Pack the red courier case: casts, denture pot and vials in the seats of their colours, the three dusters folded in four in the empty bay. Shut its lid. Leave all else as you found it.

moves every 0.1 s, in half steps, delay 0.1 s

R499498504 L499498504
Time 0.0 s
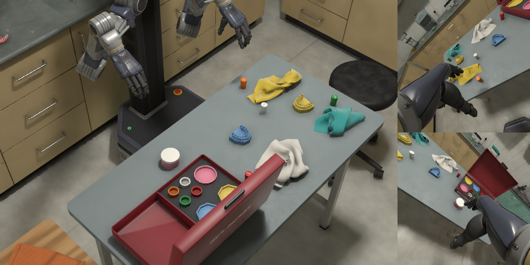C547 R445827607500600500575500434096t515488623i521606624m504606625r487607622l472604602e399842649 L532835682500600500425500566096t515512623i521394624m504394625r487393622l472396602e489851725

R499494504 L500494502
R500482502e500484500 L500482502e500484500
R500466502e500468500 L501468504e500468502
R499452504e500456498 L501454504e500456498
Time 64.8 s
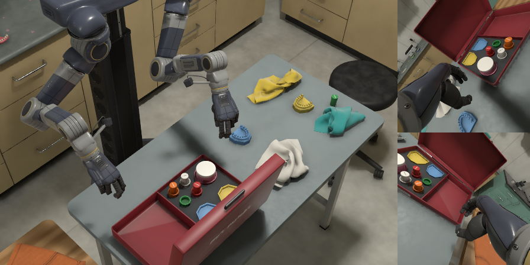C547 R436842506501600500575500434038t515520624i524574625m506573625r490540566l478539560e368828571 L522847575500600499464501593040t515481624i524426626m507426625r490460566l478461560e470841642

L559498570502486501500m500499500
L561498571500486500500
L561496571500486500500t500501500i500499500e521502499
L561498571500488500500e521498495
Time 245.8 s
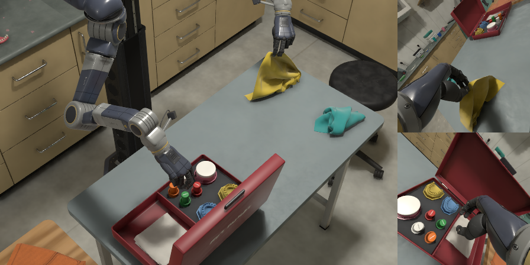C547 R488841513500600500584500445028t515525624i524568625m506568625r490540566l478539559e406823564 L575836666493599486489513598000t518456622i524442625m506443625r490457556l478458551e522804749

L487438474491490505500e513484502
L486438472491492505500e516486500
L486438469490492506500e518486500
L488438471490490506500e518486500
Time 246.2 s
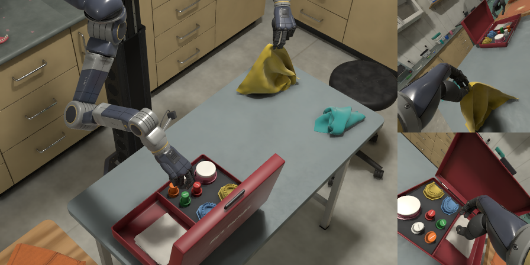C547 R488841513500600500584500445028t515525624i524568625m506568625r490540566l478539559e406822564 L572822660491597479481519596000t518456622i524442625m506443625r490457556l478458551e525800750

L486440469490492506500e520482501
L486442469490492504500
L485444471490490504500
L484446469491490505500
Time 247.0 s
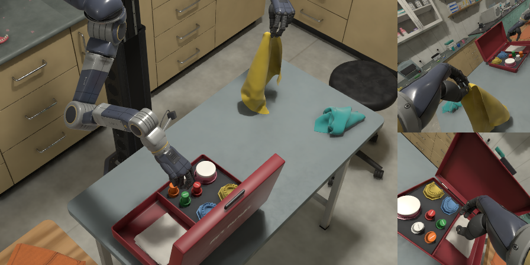C547 R488841513500600500584500445028t515525624i524568625m506568625r490540566l478539559e406823564 L567798645486592464466530589000t518456622i524442625m506443625r490457556l478458551e533793749

L477474467497496503500e526478490
L477474467497496503500e526478490
L477476467497496503500e526476490
L477478467495496504500e525476489
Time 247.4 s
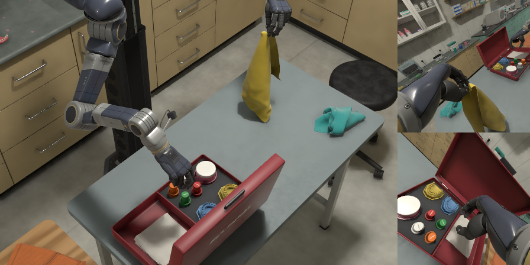C547 R488841513500600500584500445028t515525624i524568625m506568625r490540566l478539559e406822564 L562792638486591461462532587000t518456622i524442625m506443625r490457556l478458551e538787748

L477478467495494504500
L478480469496494501500
L479484473496496501500
L480486477497496503500
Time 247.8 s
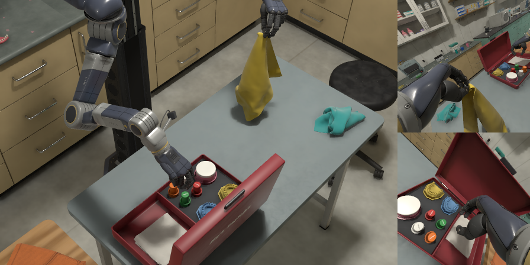C547 R488841513500600500584500445028t515525624i524568625m506568625r490540566l478539559e406822564 L558788630486590458458533585000t518456622i524442625m506443625r490457556l478458551e544782745

L486486481497494503500
L488488486497496503500
L492494494498498501500
hold
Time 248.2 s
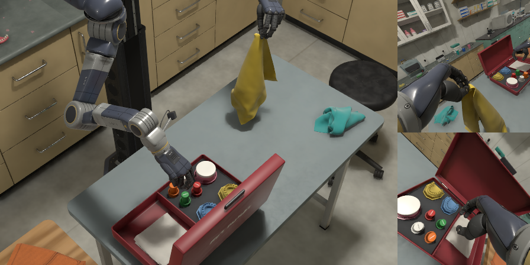C547 R488841513500600500584500445028t515525624i524568625m506568625r490540566l478539559e406822564 L555785625485588456455534583000t518456622i524442625m506443625r490457556l478458551e547778743

hold
hold
hold
hold
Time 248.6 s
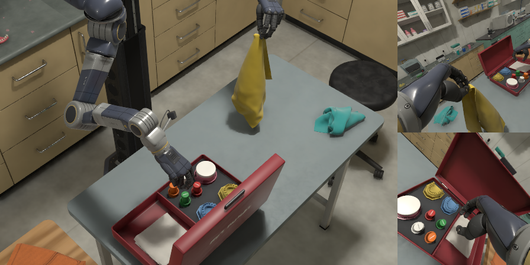C547 R488841513500600500584500445028t515525624i524568625m506568625r490540566l478539559e406822564 L554785625486588455454534582000t518456622i524442625m506443625r490457556l478458551e548778743

L500500503
hold
hold
hold
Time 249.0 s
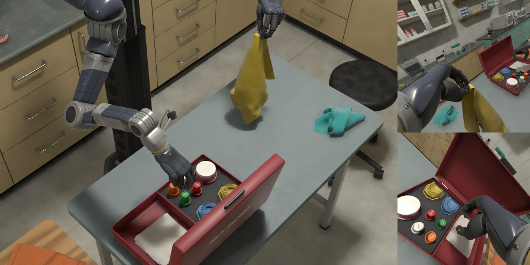C547 R488841513500600500584500445028t515525624i524568625m506568625r490540566l478539559e406822564 L555785625486588455454534582000t518456622i524442625m506443625r490457556l478458551e548778743

hold
hold
hold
hold
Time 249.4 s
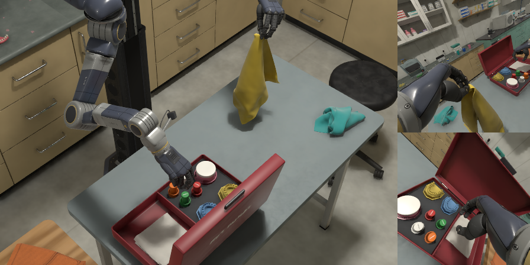C547 R488841513500600500584500445028t515525624i524568625m506568625r490540566l478539559e406822564 L555785625486588455454534582000t518456622i524442625m506443625r490457556l478458551e548778743

hold
hold
hold
hold
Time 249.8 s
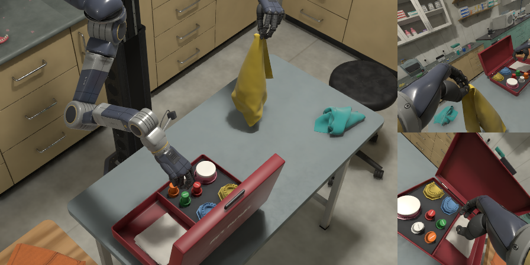C547 R488841513500600500584500445028t515525624i524568625m506568625r490540566l478539559e406822564 L555785625486588455454534582000t518456622i524442625m506443625r490457556l478458551e548778743

hold
hold
hold
hold
